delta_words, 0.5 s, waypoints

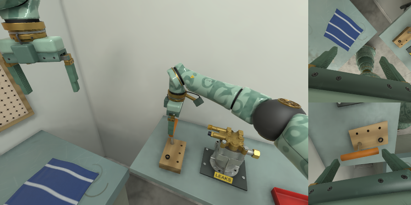R 85 399 469, 0 100 0, -33 0 -94, 110. L -269 171 339, 0 100 0, 99 0 11, 110. Base. Camera 1410, 0 54 84, 100 0 0

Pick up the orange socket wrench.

R down 47 tipright 1 L right 0 B500500500
